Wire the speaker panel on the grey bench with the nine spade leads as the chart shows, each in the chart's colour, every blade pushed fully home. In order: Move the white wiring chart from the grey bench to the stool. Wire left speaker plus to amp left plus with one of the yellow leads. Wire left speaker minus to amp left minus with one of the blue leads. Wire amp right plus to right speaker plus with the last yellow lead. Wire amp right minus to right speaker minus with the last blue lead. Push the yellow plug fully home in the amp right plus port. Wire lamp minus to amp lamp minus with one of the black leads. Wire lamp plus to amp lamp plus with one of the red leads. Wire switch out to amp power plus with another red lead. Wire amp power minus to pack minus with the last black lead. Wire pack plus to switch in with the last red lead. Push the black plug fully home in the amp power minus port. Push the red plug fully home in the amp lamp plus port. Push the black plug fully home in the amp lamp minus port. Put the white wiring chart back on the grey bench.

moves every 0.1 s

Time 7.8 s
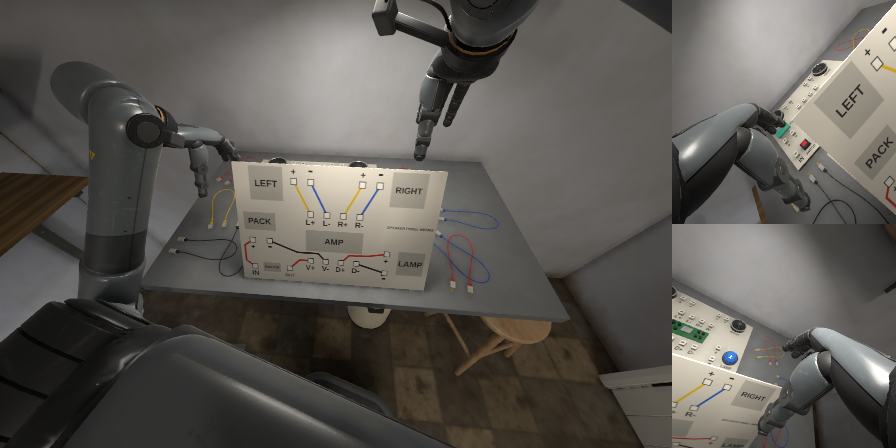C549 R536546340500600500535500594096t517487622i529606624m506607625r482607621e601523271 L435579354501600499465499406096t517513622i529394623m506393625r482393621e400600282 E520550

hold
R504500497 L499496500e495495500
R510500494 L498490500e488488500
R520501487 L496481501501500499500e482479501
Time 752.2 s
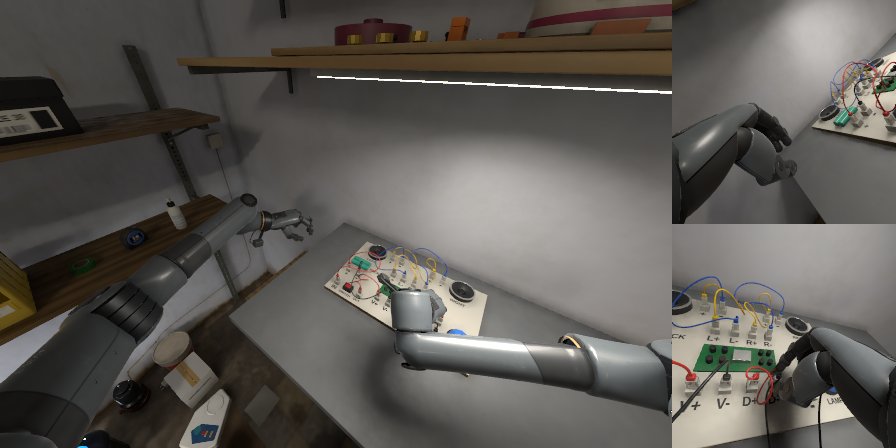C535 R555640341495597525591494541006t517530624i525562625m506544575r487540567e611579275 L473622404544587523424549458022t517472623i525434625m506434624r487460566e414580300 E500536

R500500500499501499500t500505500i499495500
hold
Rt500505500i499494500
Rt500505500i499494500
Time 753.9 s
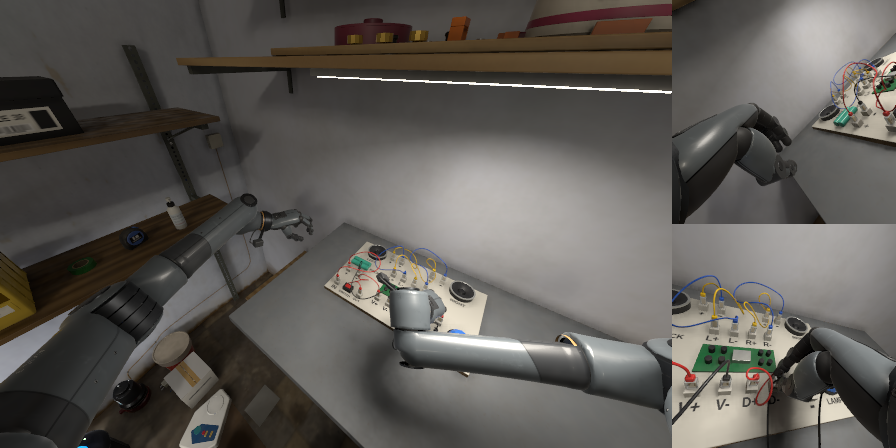C535 R555640341496597525591494540000t514539623i524553626m506544567r487541559e611579276 L473622404544587523423549458022t517472623i525434625m506434624r487460566e414580300 E500536

R499501499499500499500m500500497e499498503
R499503499m500501498r500501499
R499504500499500499500
R500506499
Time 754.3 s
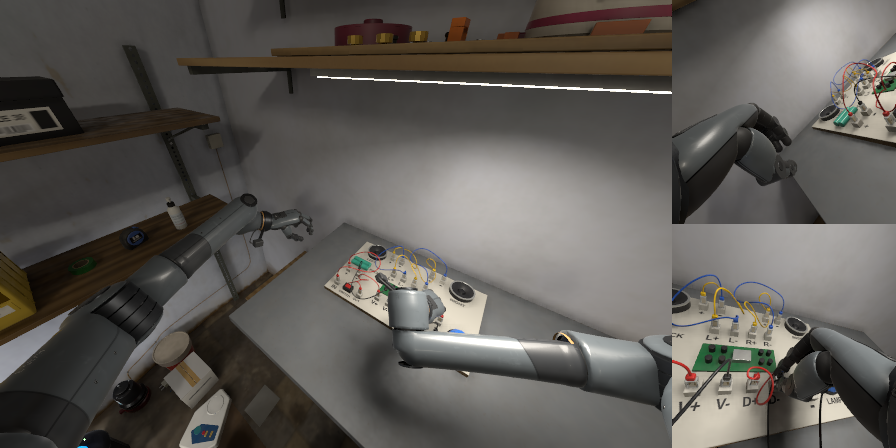C535 R554640341497597524591493540000t514539623i524553626m506545564r487542557e610579277 L473622404544587523423549458022t517472623i525434625m506434624r487460566e414580300 E500536

R500508499
R500510499
R500512499
R500500501500500500500
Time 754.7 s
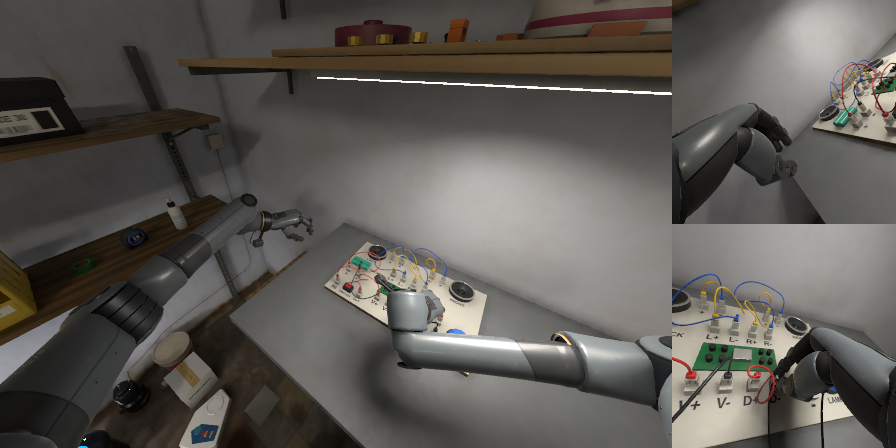C535 R554641342497597525591492540000t513540623i524554626m506545564r487542557e610579278 L473622405544587523424549459022t517472623i525434625m506434624r487460566e414580301 E500536

R501500500499500500500
R501501501
hold
hold
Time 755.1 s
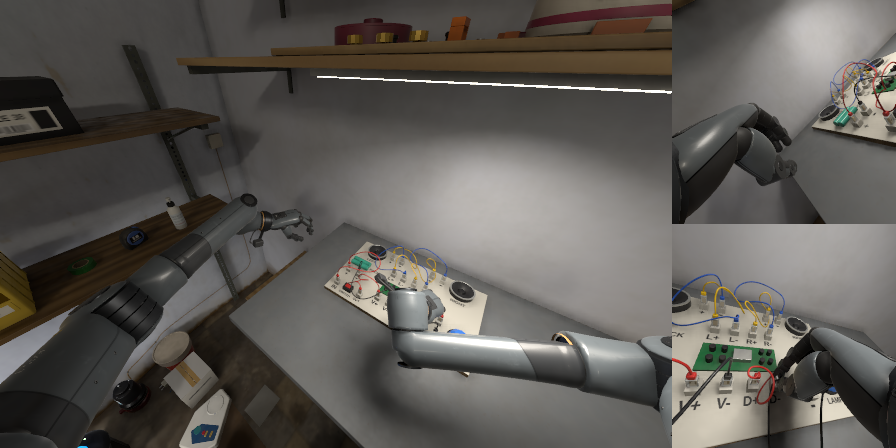C535 R554640341497597524591493540000t513540623i524554625m506545564r487542557e610579277 L473622404544587523424549458022t517472623i525434625m506434624r487460566e414580300 E500536

hold
Rr500501500
R500501499t506513496i499484493m500499501r500500501
R500501499499500500500t505501499i500497497m500499505r500499505
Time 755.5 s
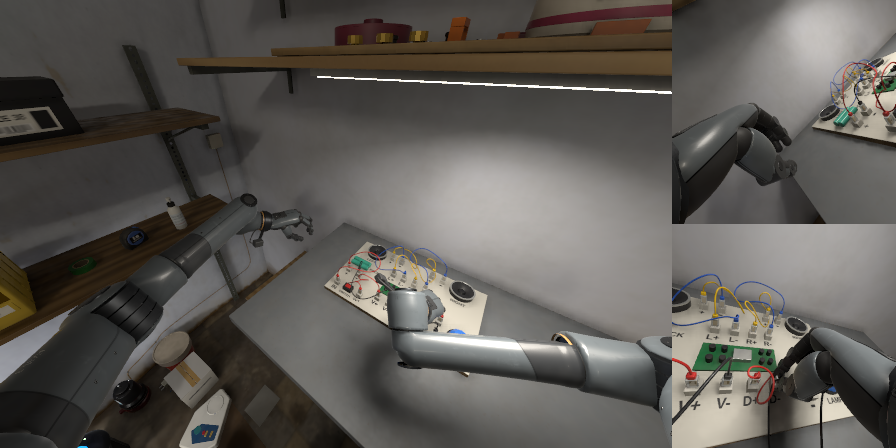C535 R554640341497597524591493540000t513540623i524554626m506545564r486543557e610579277 L473622404544587523423549458022t517472623i525434625m506434624r487460566e414580300 E500536

Rt504491501i501508499m500497508r500498507
Rt503489501i501510500m500499508
Rt502490501i501510500m500501506r500499505
Rt501495500i501505500r500500504
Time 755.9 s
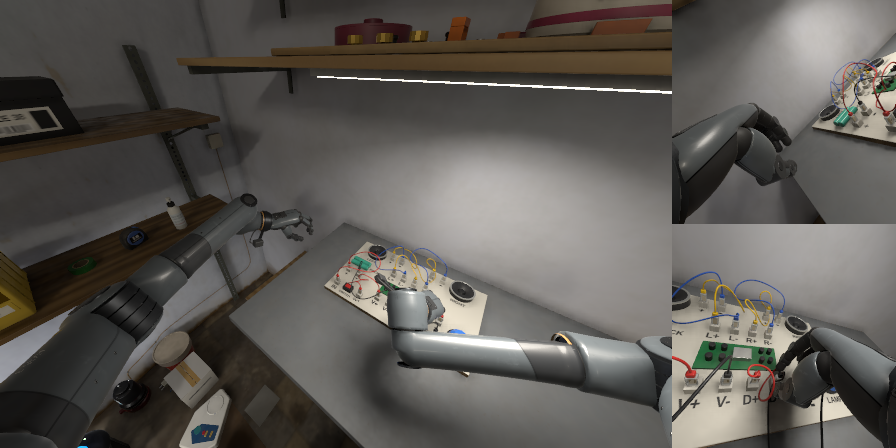C535 R554641341497597523591493540009t517529624i525564625m506544574r487540565e610579277 L473622404544587523424549458022t517472623i525434625m506434624r487460566e414580300 E500536

Rt500499500i500501500m500501502
Ri500499500r500500501
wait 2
R501499500
R501498499
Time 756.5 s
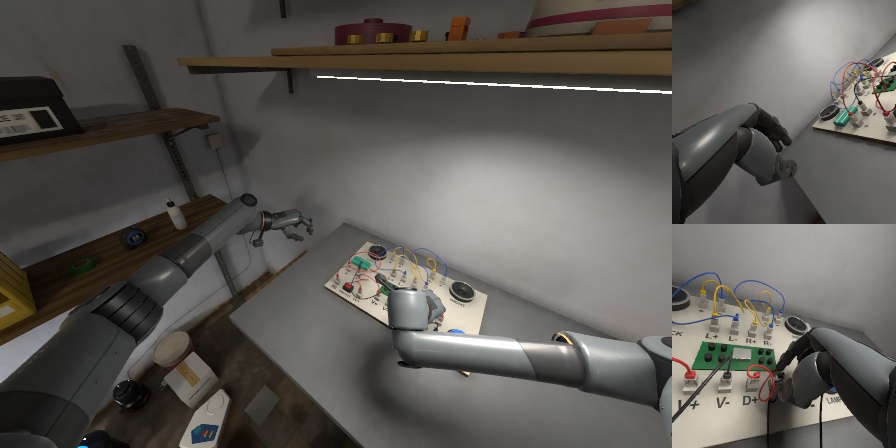C535 R554641341497597524591493540009t517528624i525564625m506544575r487540567e610579277 L473622404544587523424549458022t517472623i525434625m506434624r487460566e414580300 E500536

R502495497
R503491496
R503485495
R503480494
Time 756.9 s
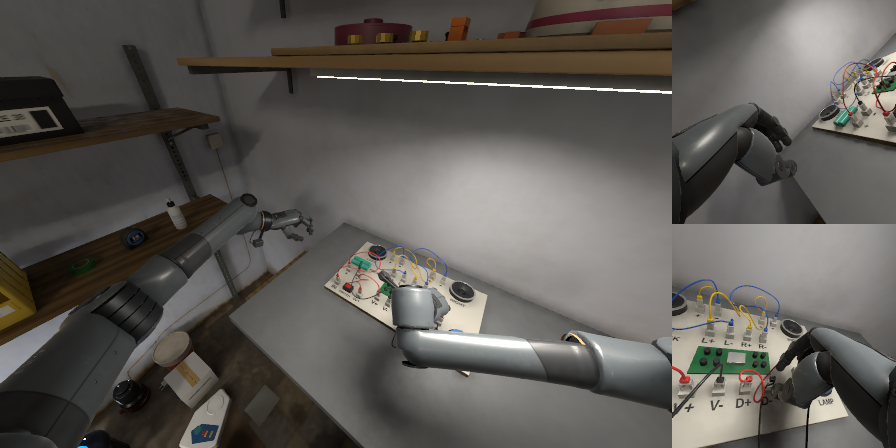C535 R556635339497597524591493540009t517528624i525564625m506544575r487540567e612577275 L473622404544587523424549458022t517472623i525434625m506434624r487460566e414580300 E500536

R502474495
R501468496e505484500
R498463498500499500500e504480503
R497458501500498499500
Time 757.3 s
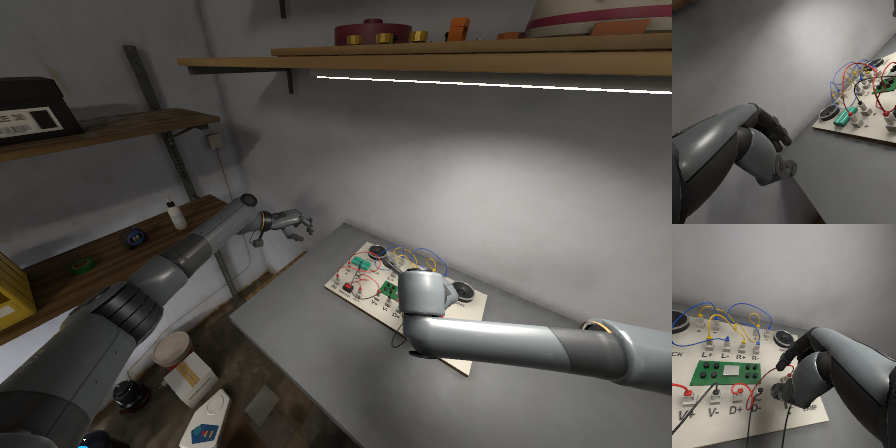C535 R555621338497597524591493541009t517528624i525564625m506544575r487540567e614571275 L473622404544587523424549458022t517472623i525434625m506434624r487460566e414580300 E500536

R493459503498494499500
R489463505497489498500
R487469507496484497500
R485475509495479497500
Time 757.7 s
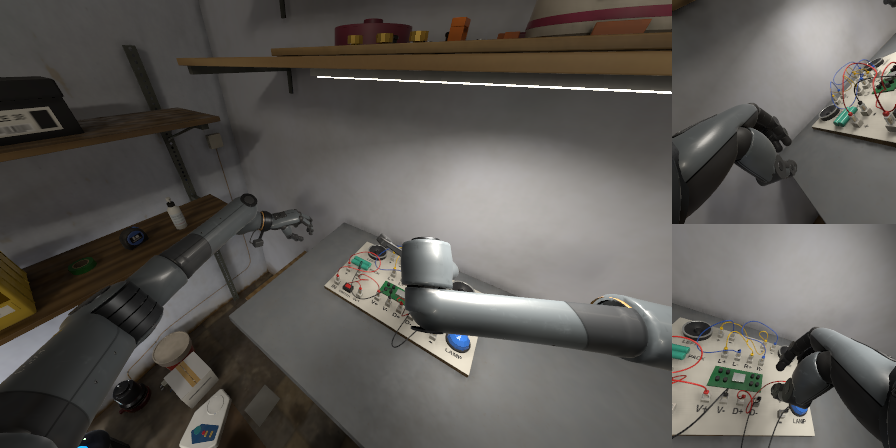C535 R551606340496598518581492558009t517528624i525564625m506544575r487540567e614564277 L473622404544587523424549458022t517472623i525434625m506434624r487460566e414580300 E500536

R483479509494476496500
R482481509494475496500
R481482509493475497500e498484505
R481482509493475497500
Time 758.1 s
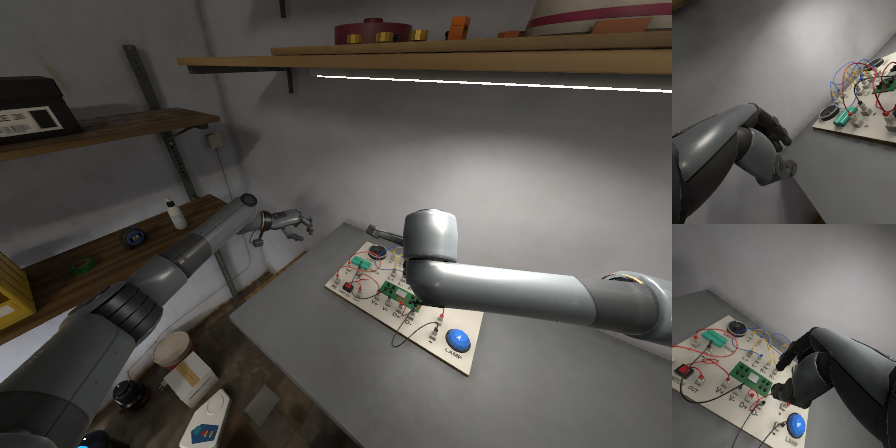C535 R543597344497600507554496584009t517528624i525564625m506544575r487540567e613558279 L473622404544587523423549458022t517472623i525434625m506434624r487460566e414580300 E500536

R483483508494477497500
R486486507496480497500
R490490505497485498500
R493493503498490499500
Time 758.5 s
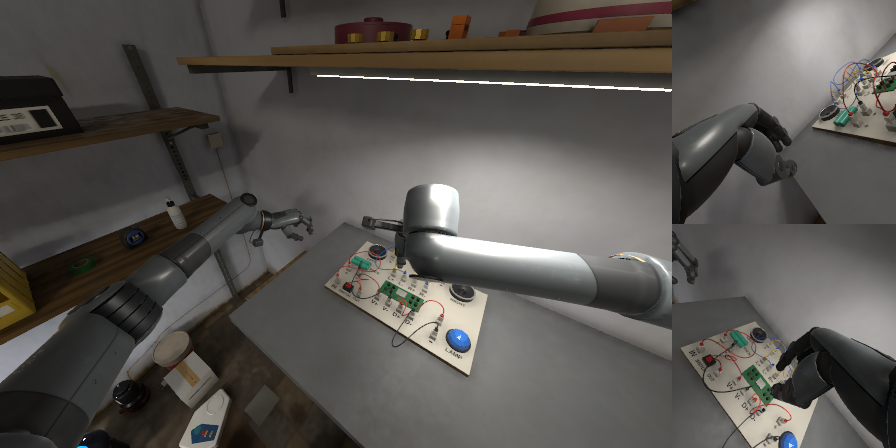C535 R537592346500600500529500596009t517528624i525564625m506544575r487540567e612554281 L473622404543587523423549458022t517472623i525434625m506434624r487460566e414580300 E500536

R496496502499494500500
hold
hold
hold
hold
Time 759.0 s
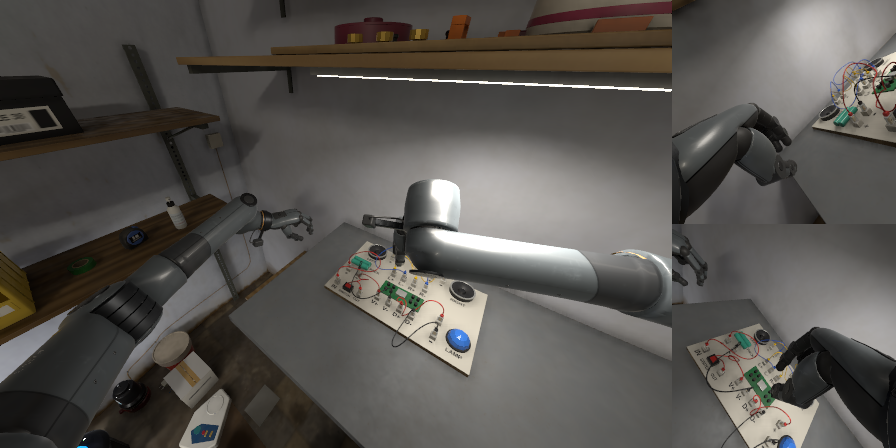C535 R537591347500600500526500597009t517528624i525564625m506544575r487540567e612554282 L473622404544587523423549458022t517472623i525434625m506434624r487460566e414580300 E500536

R500497499 L495496496500498500500
R500494499 L490491491500496500500
R499491499 L481484484499493499500
R499489499500501499500 L474478478499491499500
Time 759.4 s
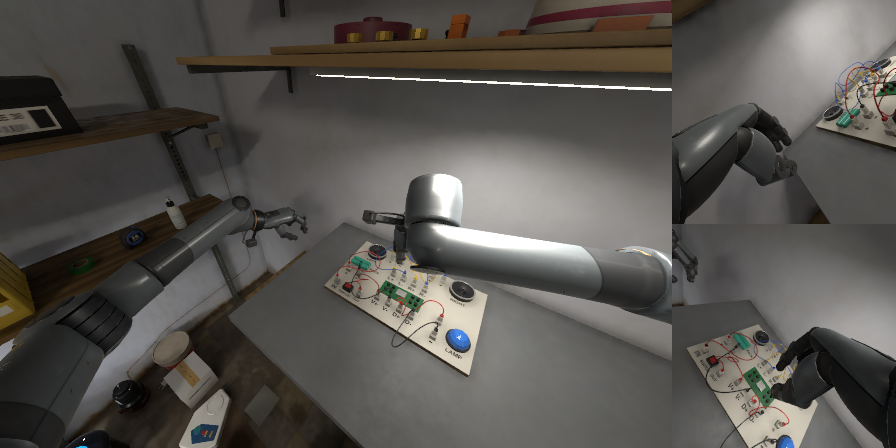C535 R537589346500600500526500596009t517528624i525564625m506544575r487540567e612553281 L467617400542587525427549452022t517472623i525434625m506434624r487460566e405580295 E500536

R499490499 L468472471499489499500e450479465
R499493499 L466469467498487498500e451469461
R500496499 L465467465498486498500e456463458
L465468465498486498500e463457456
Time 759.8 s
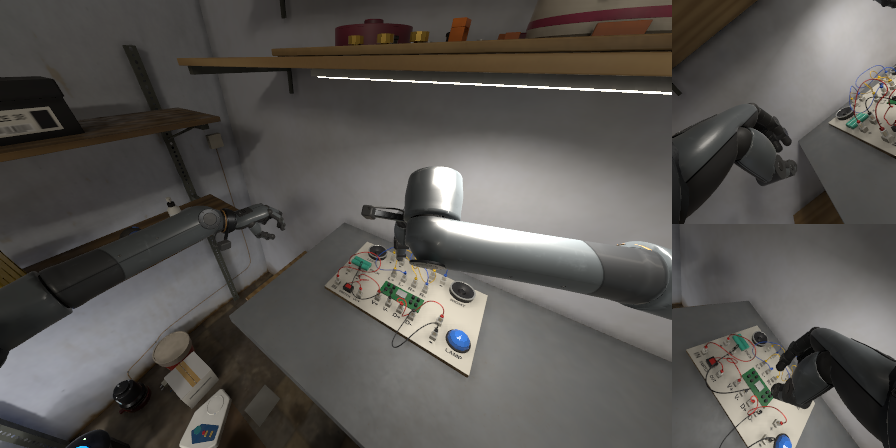C535 R537587346500600499527501596009t517528624i525564625m506544575r487540567e611552282 L454606388538587531438549439022t517472623i525434625m506434624r487460566e384568278 E500536

L465468465498487498500e471453456
L466467466497487498500
L465467466497486498500
L464467466498486498500
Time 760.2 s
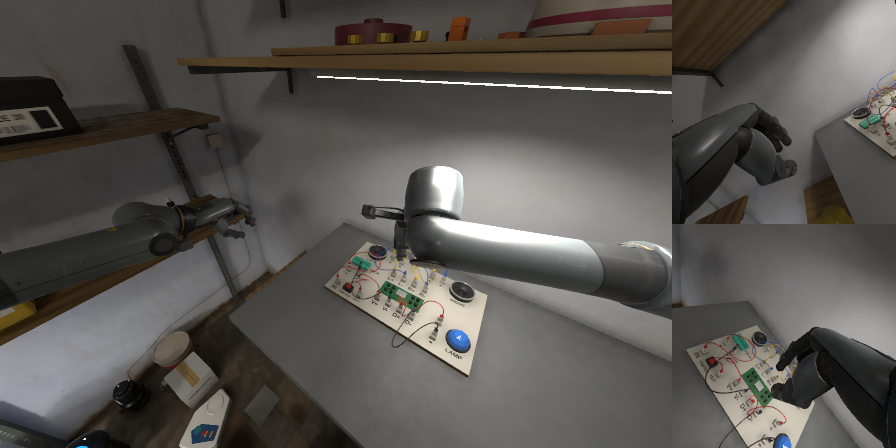C535 R537586346500600499527501596009t517528624i525564625m506544575r487540567e611552282 L435591371533587536456548424022t517472623i525434625m506434624r487460566e374547258 E500536

L464468465498486499500
L465468466497486499500
L466469467497487499500
L465469467498486499500
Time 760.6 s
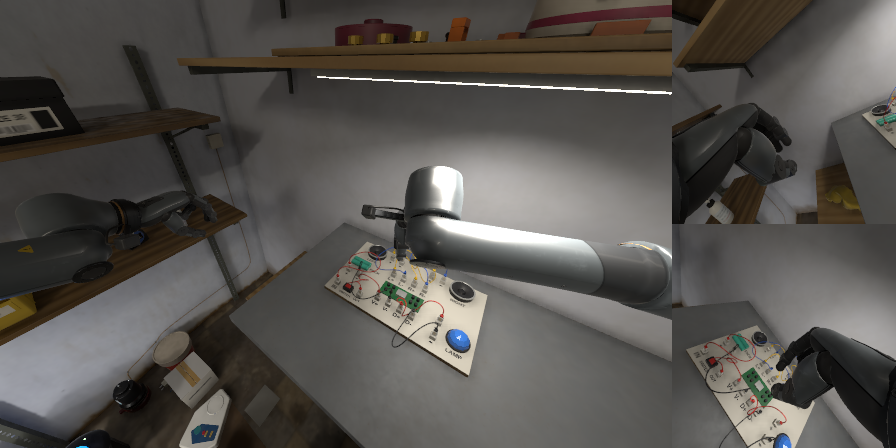C535 R537586346501600499527501596009t517528624i525564625m506544575r487540567e611552282 L419577357526588539474546415022t517472623i525434625m506434624r487460566e377525237 E500536

L464468467498485498500
L465470468498486498500e541452461
L473476475498489499500e541457474
L482483483498493500500e531473485
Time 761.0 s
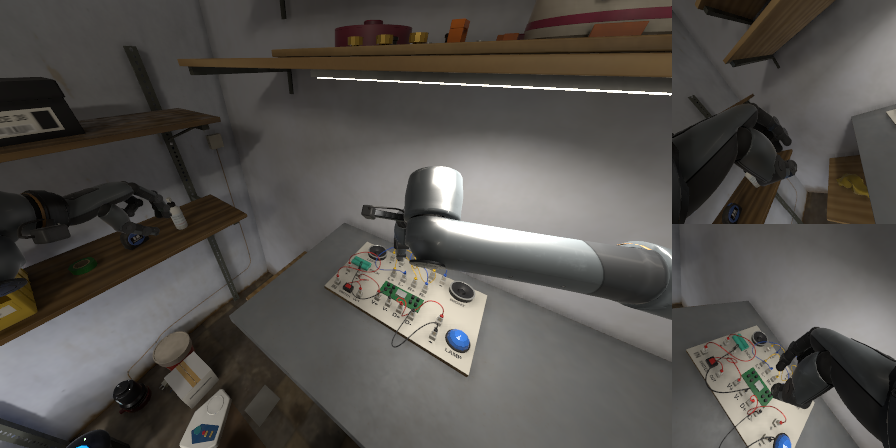C535 R537586346501600499527500596009t517528624i525564625m506544575r487540567e611552283 L406565345521588542492544411022t517472623i525434625m506434624r487460566e392507220 E500536

L484486487498494500500e516491484
L484488489498494500500e504504483
L486490490499495499500e497510484
L490495492e497508490
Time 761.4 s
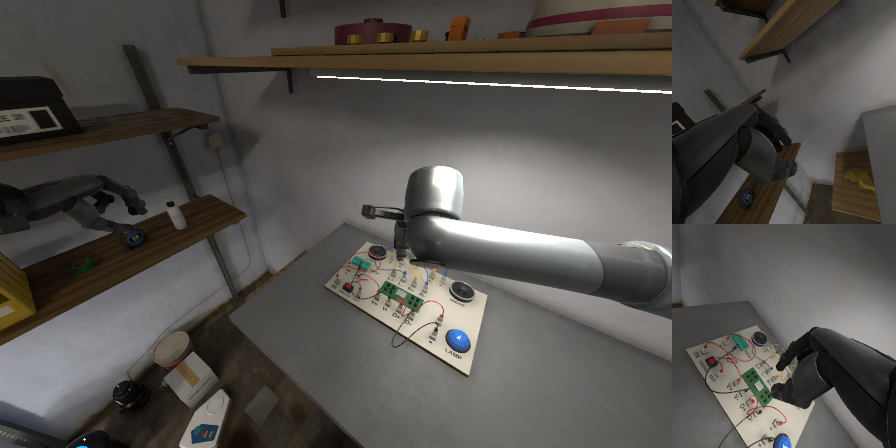C535 R537586346501600499527500596009t517528624i525564625m506544575r487540567e611552282 L400560340518589542499543410022t517472623i525434625m506434624r487460566e395507213 E500536

Le498504496
hold
hold
hold
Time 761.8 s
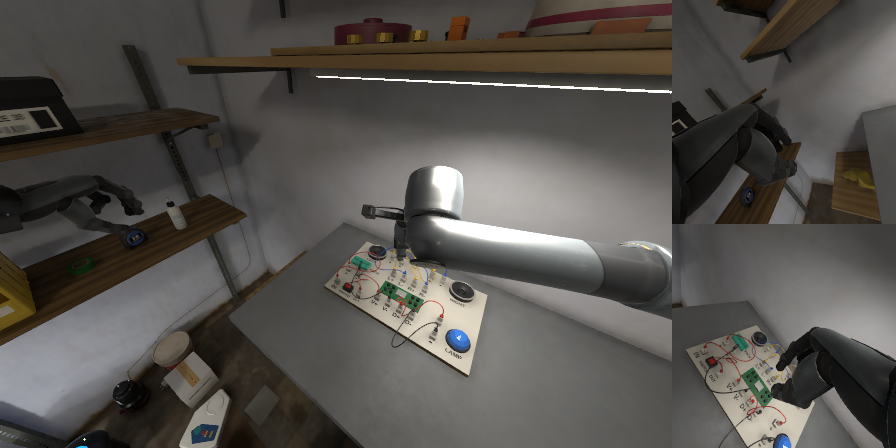C535 R537586346500600499527501596009t517528624i525564625m506544575r487540567e611552282 L399560340518589542499543410022t517472623i525434625m506434624r487460566e394508212 E500536

hold
B500500501
B500500509
B500500522
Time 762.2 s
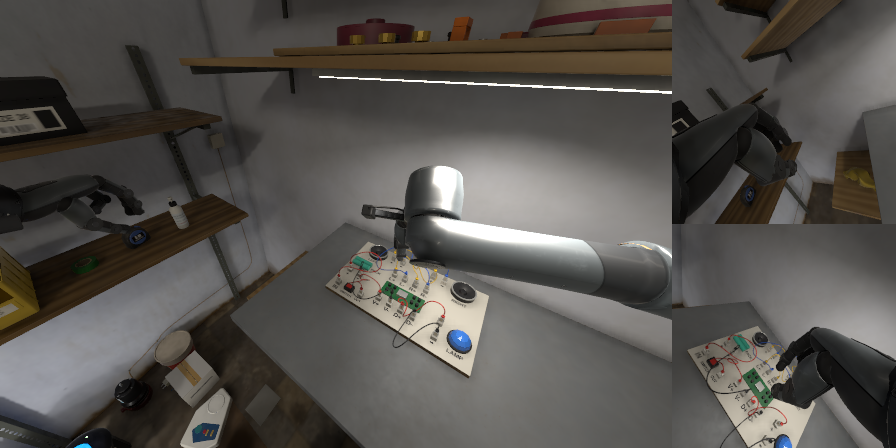C535 R537586346500600499527500596009t517528624i525564625m506544575r487540567e612552282 L399560340518589542499543410022t517472623i525434625m506434624r487460566e394508213 E500536

R499500501 L499500499500499500500 B500500537
B500500549
B500500559
B500500566
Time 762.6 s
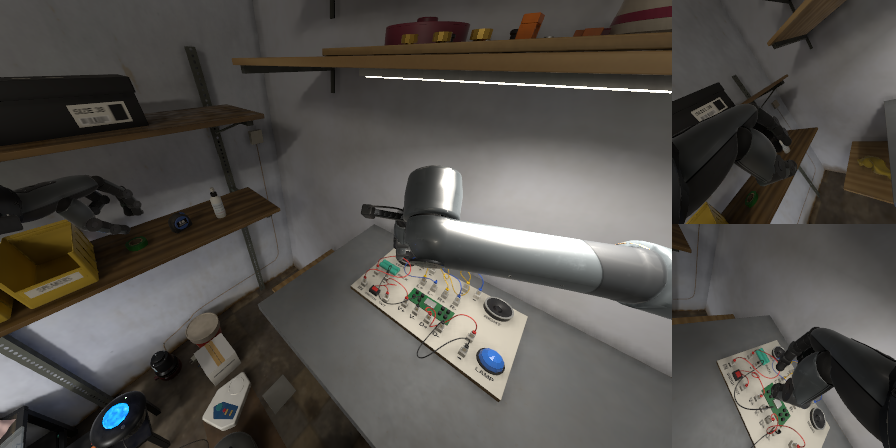C535 R536586347500600499527500596009t517528624i525564625m506544575r487540567e613552280 L399560339518589542500543410022t517472623i525434625m506434624r487460566e395508214 E500536

L499499499 B500500572
R500500500 B500500575
B500500576
B500500574
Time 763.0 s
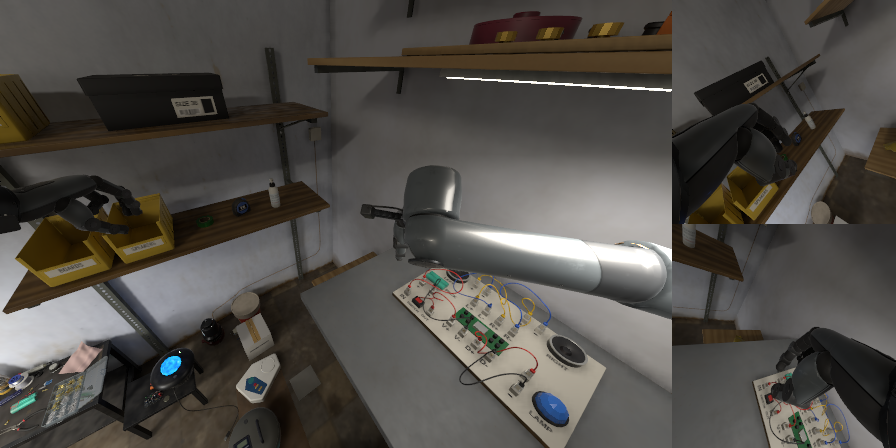C535 R536586347500600499527501596009t517528624i525564625m506544575r487540567e613552280 L399560339518589542500543410022t517472623i525434625m506434624r487460566e395508214 E500536

B500500570
B499500564
B499500555
B500500544
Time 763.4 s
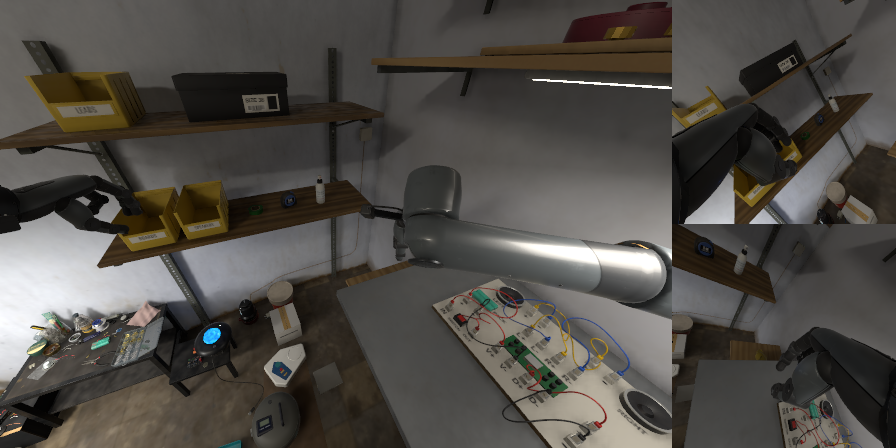C535 R536586347501600499527501596009t517528624i525564625m506544575r487540567e611552283 L399560339518589542500543410022t517472623i525434625m506434624r487460566e395508211 E500536

L502500500 B500500531
R502500500 B500500517
L502500502 B498500505
L502499501 B492500500
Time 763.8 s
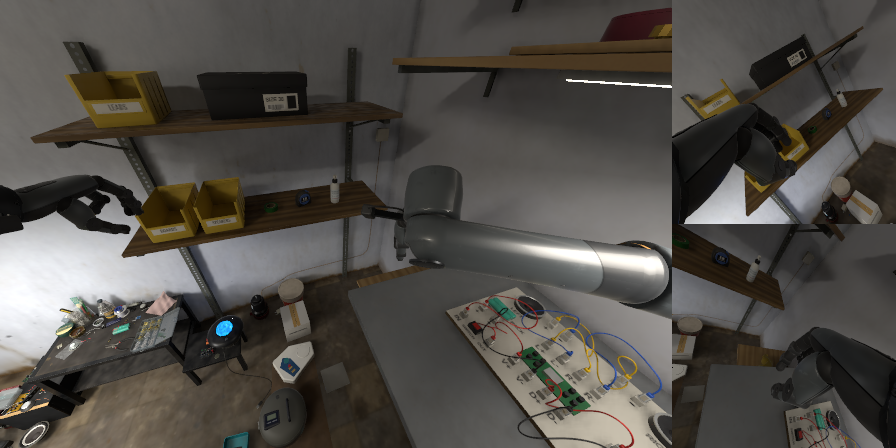C535 R537586346501600499527501596009t517528624i525564625m506544575r487540567e611552283 L399560340518589542500543410022t517472623i525434625m506434624r487460566e395508211 E500536

R501500499 B483500499
B472500500
B462500501
B454500502
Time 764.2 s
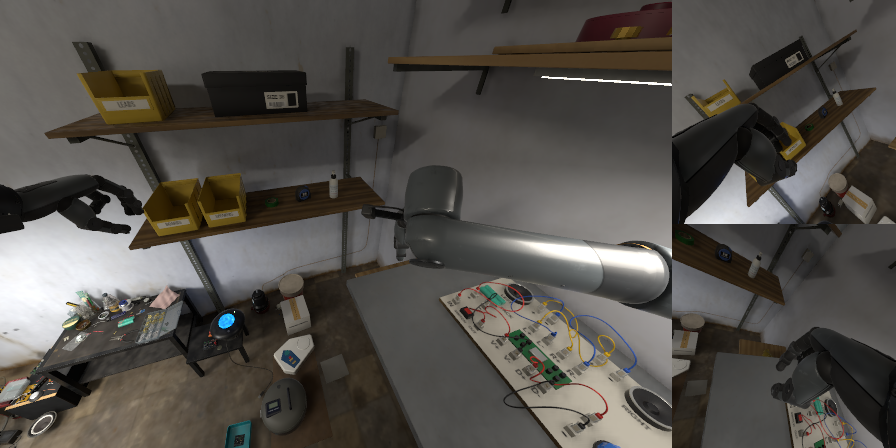C535 R537587346501600499527501596009t517528624i525564625m506544575r487540567e611552284 L399560340518589542500543410022t517472623i525434625m506434624r487460566e395508214 E500536

B446500503
B440500503
B436500502
B434500501
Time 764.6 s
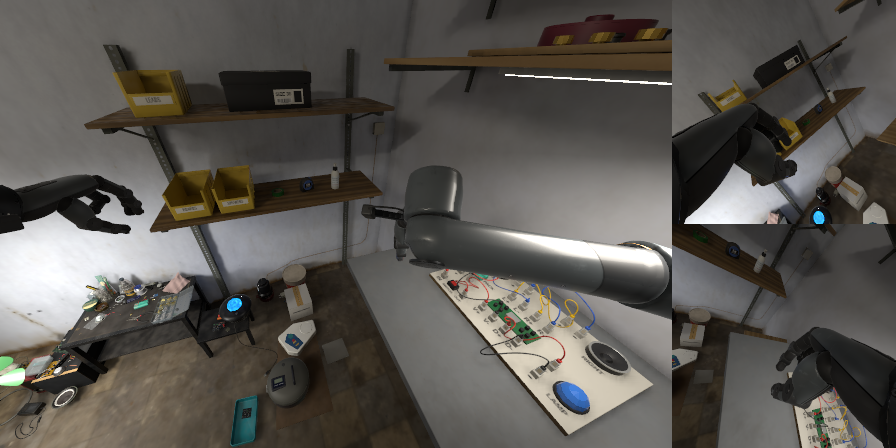C535 R537586346501600499527501596009t517528624i525564625m506544575r487540567e611552286 L399560340518589542500543410022t517472623i525434625m506434624r487460566e395508215 E500536

B432500501
B431500501
B435500501
B438500501
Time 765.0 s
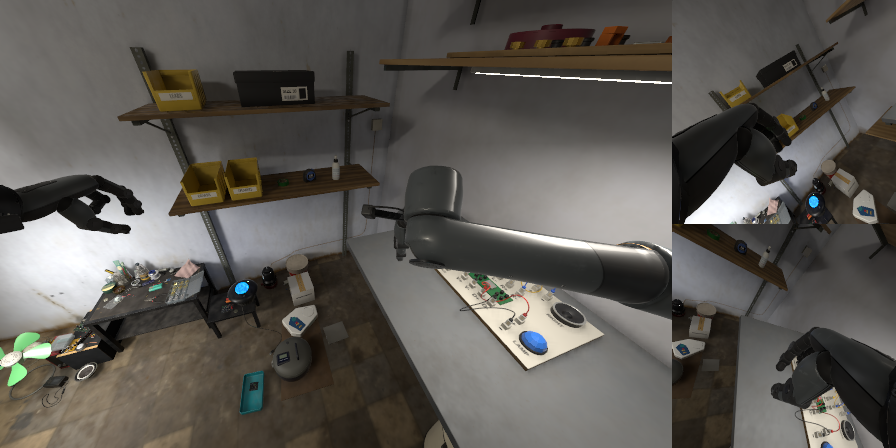C535 R537586347501600500527500596009t517528624i525564625m506544575r487540567e611552286 L399560340518589542500543410022t517472623i525434625m506434624r487460566e395508216 E500536

B444500501
B450500501
B459500501
B468500501
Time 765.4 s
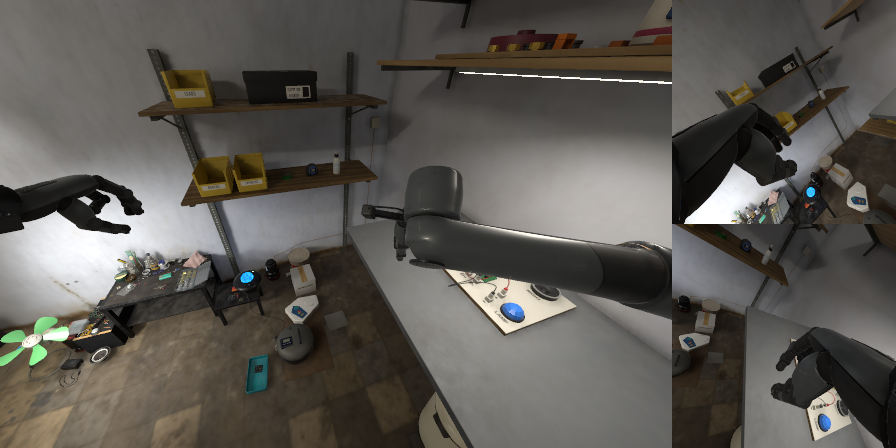C535 R537586347501600500527500596009t517528624i525564625m506544575r487540567e611552285 L399560340518589542500543410022t517472623i525434625m506434624r487460566e395508214 E500536

B477500500
B488500500
B497500498
B500500494
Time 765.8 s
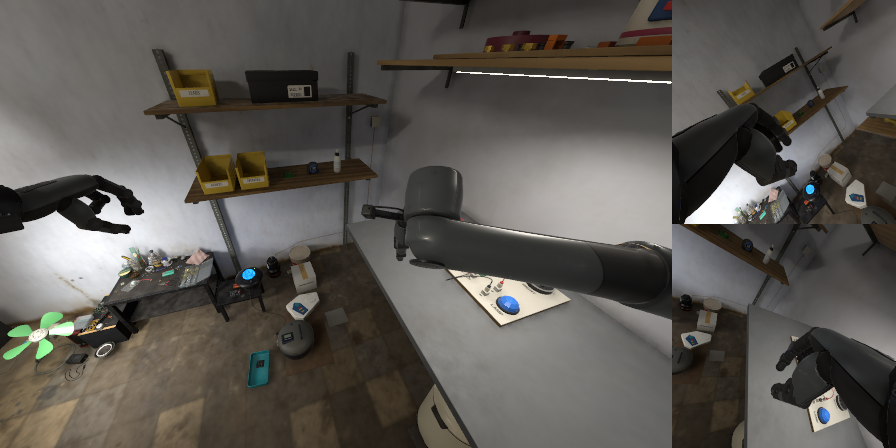C535 R537586347501600500527500596009t517528624i525564625m506544575r487540567e611552283 L399560340518589542500543410022t517472623i525434625m506434624r487460566e395508212 E500536

B501500488
B501500481
R501499498 B500500475
L502499499 B500500470
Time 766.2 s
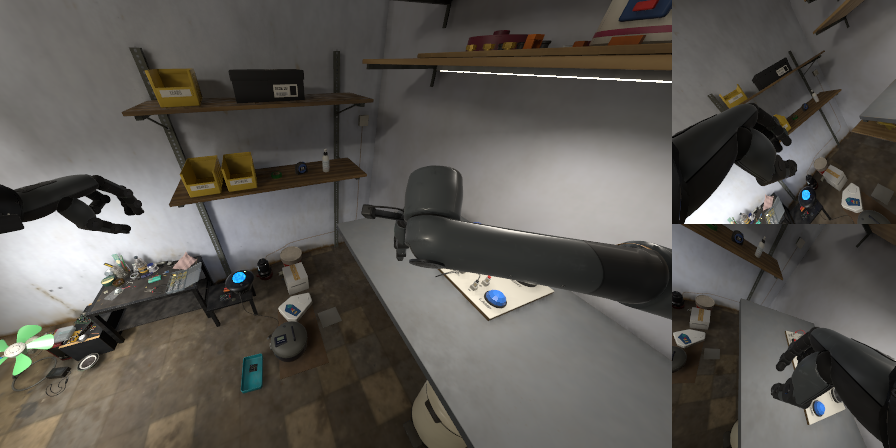C535 R537586346501600499527500596009t517528624i525564625m506544575r487540567e611552282 L399560340518589542500543410022t517472623i525434625m506434624r487460566e395508212 E500536

R502500499 B500500465
B500500460
B500500455
B500500451
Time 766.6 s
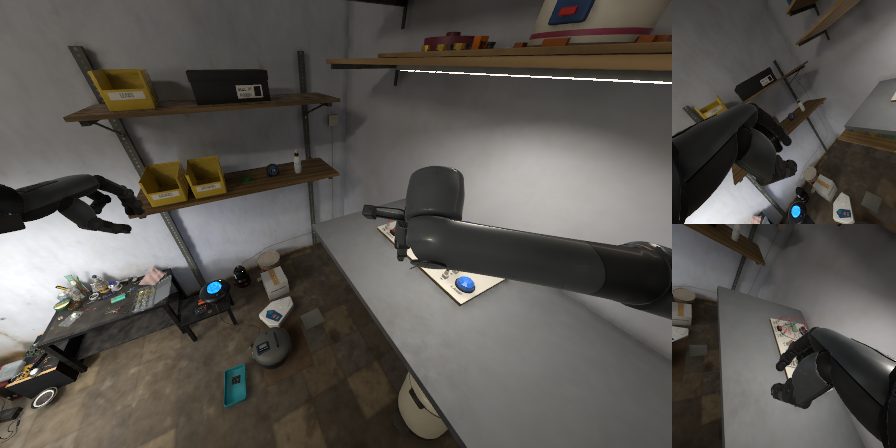C535 R537586346501600499527500596009t517528624i525564625m506544575r487540567e610552284 L399560340518589542500543410022t517472623i525434625m506434624r487460566e395508210 E500536

L501500500500501500500 B500500446
B500500442
B500500438
B500500434
